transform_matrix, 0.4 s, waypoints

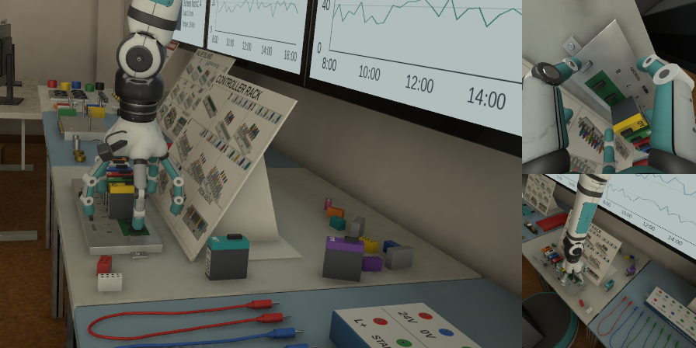R 261 -158 844, -1 15 -99, -2 99 15, 131, tips 0 -74 147, 70 -23 147, 43 59 147, -43 60 147, -70 -23 147. Base. Camera 124 -1185 1160, 32 92 -24, 95 -31 9
matrix: -1.000 -0.025 -0.006 0.261 -0.025 0.989 0.145 -0.158 0.002 0.145 -0.989 0.844; gripper: 0.131; thumb: 0.000 -0.074 0.147; index: 0.070 -0.023 0.147; middle: 0.043 0.059 0.147; ring: -0.043 0.060 0.147; little: -0.070 -0.023 0.147
base: 0.000 0.000 0.000

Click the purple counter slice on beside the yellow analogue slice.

matrix: -1.000 -0.011 -0.008 0.265 -0.012 0.991 0.133 -0.170 0.007 0.133 -0.991 0.877; gripper: 0.126; thumb: 0.000 -0.069 0.147; index: 0.066 -0.021 0.147; middle: 0.040 0.055 0.147; ring: -0.041 0.056 0.147; little: -0.065 -0.021 0.147
